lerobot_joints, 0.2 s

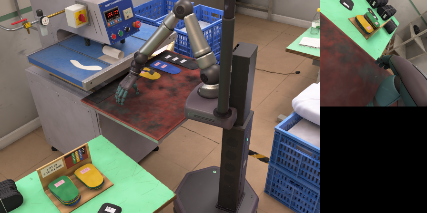R joints 21 34 30 111 40 30 -111, 485 137 199, 10 -1 -100, 19 98 1, 96, tips 15 -18 120, 21 111 121, 4 111 123, -13 112 119, -28 110 98. Torso joints 722. Base. Camera -477 1481 1296, 41 -71 -58, -88 -47 -5
{"j1.pos": 20.9, "j2.pos": 34.2, "j3.pos": 30.0, "j4.pos": 110.6, "j5.pos": 39.7, "j6.pos": 30.4, "j7.pos": -111.4, "grip.pos": 100, "thumb_x.pos": 15.2, "thumb_y.pos": -18.1, "thumb_z.pos": 120.3, "index_x.pos": 21.1, "index_y.pos": 111.3, "index_z.pos": 120.9, "middle_x.pos": 3.6, "middle_y.pos": 111.5, "middle_z.pos": 122.7, "ring_x.pos": -12.6, "ring_y.pos": 112.2, "ring_z.pos": 118.6, "little_x.pos": -27.9, "little_y.pos": 109.9, "little_z.pos": 98.5, "t1.pos": 722.0, "forward.pos": 0.0, "left.pos": 0.0, "turn_left.pos": 0.0}

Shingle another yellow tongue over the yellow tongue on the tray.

{"j1.pos": 11.3, "j2.pos": 34.6, "j3.pos": 31.1, "j4.pos": 110.7, "j5.pos": 41.0, "j6.pos": 23.7, "j7.pos": -103.5, "grip.pos": 100, "thumb_x.pos": 15.3, "thumb_y.pos": -18.1, "thumb_z.pos": 120.2, "index_x.pos": 21.0, "index_y.pos": 110.5, "index_z.pos": 121.6, "middle_x.pos": 3.6, "middle_y.pos": 111.4, "middle_z.pos": 122.6, "ring_x.pos": -12.6, "ring_y.pos": 112.4, "ring_z.pos": 118.6, "little_x.pos": -27.8, "little_y.pos": 110.0, "little_z.pos": 98.5, "t1.pos": 722.0, "forward.pos": 0.0, "left.pos": 0.0, "turn_left.pos": 0.0}
